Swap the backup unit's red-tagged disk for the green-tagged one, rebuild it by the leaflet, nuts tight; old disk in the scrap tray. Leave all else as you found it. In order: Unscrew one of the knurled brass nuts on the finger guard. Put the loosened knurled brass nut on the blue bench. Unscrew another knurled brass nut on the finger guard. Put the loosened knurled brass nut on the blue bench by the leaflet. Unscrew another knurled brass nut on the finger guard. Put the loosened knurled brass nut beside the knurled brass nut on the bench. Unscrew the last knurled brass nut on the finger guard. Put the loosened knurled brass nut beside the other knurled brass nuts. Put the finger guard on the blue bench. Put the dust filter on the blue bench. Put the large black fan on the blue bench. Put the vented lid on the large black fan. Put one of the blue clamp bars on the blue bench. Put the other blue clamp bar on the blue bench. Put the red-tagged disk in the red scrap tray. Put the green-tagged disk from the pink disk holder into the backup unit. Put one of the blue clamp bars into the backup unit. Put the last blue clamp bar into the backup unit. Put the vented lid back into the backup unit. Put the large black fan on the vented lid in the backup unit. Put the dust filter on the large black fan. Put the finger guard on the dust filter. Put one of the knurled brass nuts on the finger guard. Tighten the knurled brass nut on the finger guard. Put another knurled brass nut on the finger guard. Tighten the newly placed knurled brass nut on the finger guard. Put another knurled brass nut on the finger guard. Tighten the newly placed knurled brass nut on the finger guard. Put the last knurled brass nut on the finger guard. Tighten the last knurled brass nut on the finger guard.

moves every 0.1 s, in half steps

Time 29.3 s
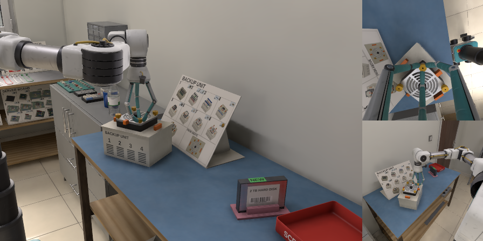C520 R462615569499600500401499512015t500486699i513508699m488506698e449544478

R494496500500340498500
R494498500500340498500e499498496
R496498499500340500500
R496498499500342500500
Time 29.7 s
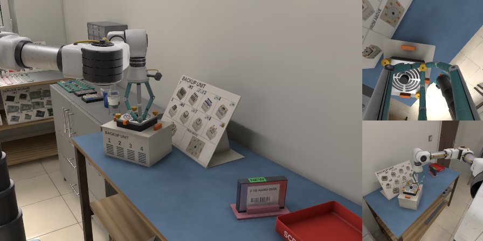C520 R462615569500600500429500430015t500486699i513507699m488506698e449543478

R496498499500350500500e499494494
R496498499500390500500
R498496499500438500500
hold
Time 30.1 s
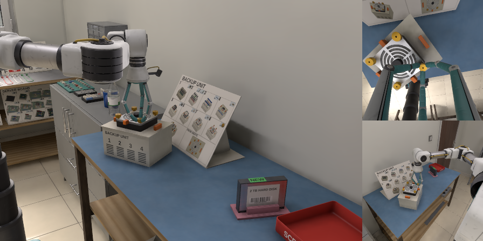C520 R462615569500600500489500401015t500486699i513507699m489507698e449542478

hold
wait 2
Rt500506498i491494497m509497497
R498498499500508500500t500500499i500500501m501500500
R498498500500548500500t500499500i501500500m499501500
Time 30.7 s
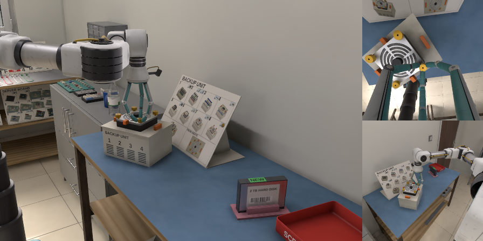C520 R462615568500600500491500400017t500485699i514507699m488507698e449542478

R498498500500598500500t500499500i501501500m499501500
R496498501500636500500t500499500i502501499m499501500
R496498501500652500500t500498500i502502500m498501500e499502496
R496498501500658500500
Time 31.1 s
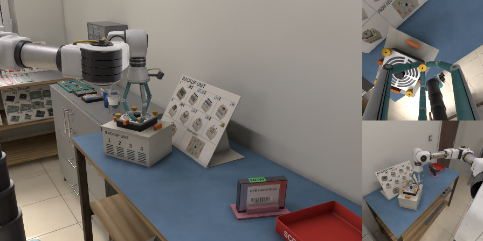C520 R462615568499600500434500425022t500482699i516509699m486508699e449543478

R496496501500658500500
R496498501500660500500t500499500m498501500
R496498501500660500500t500498500i501501500e499498496
R498498500500660500500m498501500
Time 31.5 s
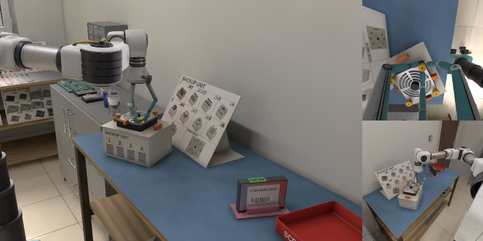C520 R462615568500600500400500504026t500481699i517509699m484510699e449544477

R498496500500660500500t500499501m498501501
R498496500498660500500
R496498501498660500500
R496498501500660500500e499500496
